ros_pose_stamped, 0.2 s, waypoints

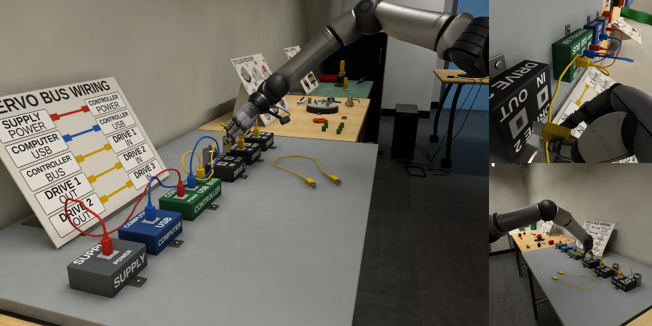R 569 -448 914, 59 -33 -74, 48 87 0, 2, tips 13 29 105, 13 50 106, 6 37 53, -8 36 47. Base. Camera 735 638 1209, -18 -93 -31, -98 19 0
pose: {position: {x: 0.5694, y: -0.4482, z: 0.9141}, orientation: {x: 0.233, y: 0.904, z: -0.092, w: 0.348}}
gripper: {position: 0.0024}
thumb: {thumb_x: 0.0130, thumb_y: 0.0287, thumb_z: 0.1048}
index: {index_x: 0.0130, index_y: 0.0499, index_z: 0.1060}
middle: {middle_x: 0.0057, middle_y: 0.0374, middle_z: 0.0528}
ring: {ring_x: -0.0084, ring_y: 0.0360, ring_z: 0.0469}
base: {forward: 0.0000, left: 0.0000, turn_left: 0.000}

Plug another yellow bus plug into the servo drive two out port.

pose: {position: {x: 0.5709, y: -0.4492, z: 0.9068}, orientation: {x: 0.225, y: 0.909, z: -0.089, w: 0.340}}
gripper: {position: 0.0000}
thumb: {thumb_x: 0.0133, thumb_y: 0.0411, thumb_z: 0.1008}
index: {index_x: 0.0150, index_y: 0.0365, index_z: 0.1010}
base: {forward: 0.0001, left: 0.0000, turn_left: 0.000}
